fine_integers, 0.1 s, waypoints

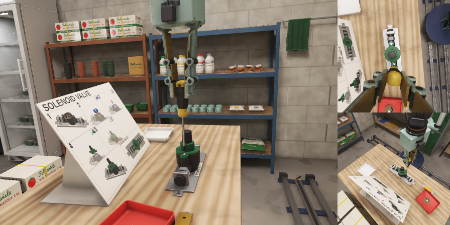R 670 294 267, 0 0 -100, -97 25 0, 30. Camera 520 949 362, 27 -93 -23, -96 -27 -6
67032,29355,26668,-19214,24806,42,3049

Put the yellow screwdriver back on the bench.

67016,29243,30071,-19164,24861,32,73
